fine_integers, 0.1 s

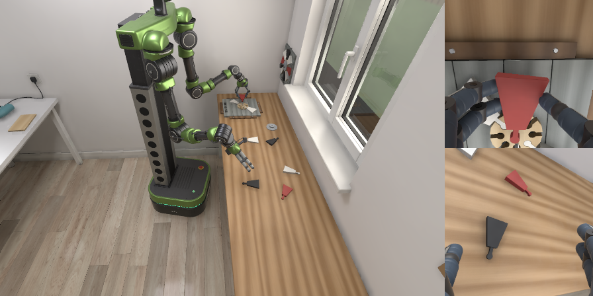R 548 -396 156, 66 -25 -71, 27 -81 53, 126, tips 0 -75 146, 12 74 147, -12 74 147. L 449 470 65, 5 3 -100, 99 12 5, 42, tips 0 32 145, 12 -30 147, -12 -25 146. Base. Camera 546 -1305 1092, -10 73 -67, 99 15 1
54799,-39589,15551,24851,6211,8720,12610,0,-7486,14558,1152,7367,14672,-1151,7367,14672,44857,47029,6474,20697,23462,870,4167,0,3154,14511,1151,-2963,14659,-1152,-2483,14634,0,0,0

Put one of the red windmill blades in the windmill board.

54777,-39595,15557,24853,6207,8727,12610,0,-7483,14560,1152,7360,14675,-1151,7360,14675,44493,47072,4901,19567,24734,-22,2683,0,2338,14319,1151,-2263,14560,-1152,-1982,14522,-9,-15,0
